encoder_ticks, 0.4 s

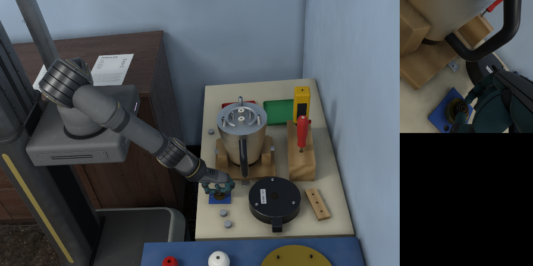R joints 71 54 39 118 10 -10 -64, 445 -168 19, 0 0 -100, 100 1 0, 8, tips 15 24 90, 15 53 92, 6 36 58. Torso joints 526. Base. Camera 550 -928 952, -13 73 -67, 99 6 -13
2855,2667,2492,3394,2162,1929,1325,8,15,24,90,15,53,92,6,36,58,526,0,0,2048

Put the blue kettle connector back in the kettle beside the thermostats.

2857,2633,2499,3405,2173,1946,1335,0,15,28,89,16,47,90,6,36,55,526,0,0,2048
